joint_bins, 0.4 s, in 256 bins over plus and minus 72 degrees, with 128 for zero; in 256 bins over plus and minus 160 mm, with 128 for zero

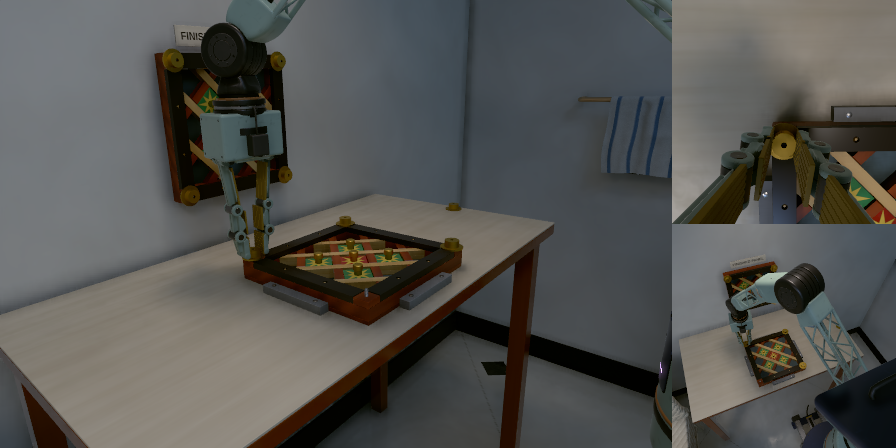R joints -26 42 95 0 43 -146, 770 354 71, 0 0 -100, -15 -99 0, 25. Torso joints 23. Base. Camera 92 876 359, 64 -71 -29, -75 -66 -3

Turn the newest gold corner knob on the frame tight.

128 128 128 128 128 151 0 128 128 128 128
